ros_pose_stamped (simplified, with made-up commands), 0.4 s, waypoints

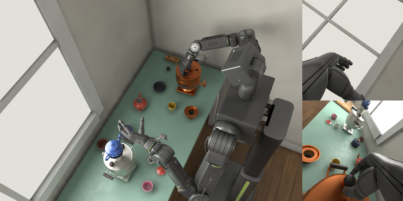R 461 -333 232, -1 0 -100, 44 90 0, 17, tips 12 18 104, 13 58 105, 5 38 58, -8 35 52, -18 33 46. L 453 277 640, 68 -73 2, -70 -65 -30, 81, tips 13 10 103, 18 -89 104, 3 -90 105, -11 -90 102, -24 -88 86. Base. Camera 15 737 1748, 31 -44 -84, -89 -45 -9
right_pose: {position: {x: 0.4609, y: -0.3326, z: 0.2321}, orientation: {x: -0.228, y: -0.974, z: -0.001, w: 0.006}}
right_gripper: {position: 0.0171}
right_thumb: {thumb_x: 0.0118, thumb_y: 0.0179, thumb_z: 0.1042}
right_index: {index_x: 0.0127, index_y: 0.0575, index_z: 0.1055}
right_middle: {middle_x: 0.0051, middle_y: 0.0378, middle_z: 0.0577}
right_ring: {ring_x: -0.0083, ring_y: 0.0349, ring_z: 0.0524}
right_little: {little_x: -0.0181, little_y: 0.0334, little_z: 0.0464}
left_pose: {position: {x: 0.4532, y: 0.2768, z: 0.6396}, orientation: {x: 0.593, y: -0.374, z: 0.688, w: 0.185}}
left_gripper: {position: 0.0806}
left_thumb: {thumb_x: 0.0126, thumb_y: 0.0103, thumb_z: 0.1033}
left_index: {index_x: 0.0177, index_y: -0.0890, index_z: 0.1043}
left_middle: {middle_x: 0.0033, middle_y: -0.0895, middle_z: 0.1053}
left_ring: {ring_x: -0.0106, ring_y: -0.0901, ring_z: 0.1021}
left_little: {little_x: -0.0237, little_y: -0.0879, little_z: 0.0857}
base: {forward: 0.0000, left: 0.0000, turn_left: 0.000}

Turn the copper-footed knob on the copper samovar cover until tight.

right_pose: {position: {x: 0.4610, y: -0.3325, z: 0.2321}, orientation: {x: -0.228, y: -0.974, z: -0.001, w: 0.006}}
right_gripper: {position: 0.0087}
right_thumb: {thumb_x: -0.0046, thumb_y: 0.0245, thumb_z: 0.1045}
right_index: {index_x: 0.0289, index_y: 0.0510, index_z: 0.1056}
right_middle: {middle_x: 0.0050, middle_y: 0.0378, middle_z: 0.0568}
right_ring: {ring_x: -0.0083, ring_y: 0.0349, ring_z: 0.0526}
right_little: {little_x: -0.0179, little_y: 0.0334, little_z: 0.0464}
left_pose: {position: {x: 0.4531, y: 0.2766, z: 0.6396}, orientation: {x: 0.593, y: -0.374, z: 0.688, w: 0.185}}
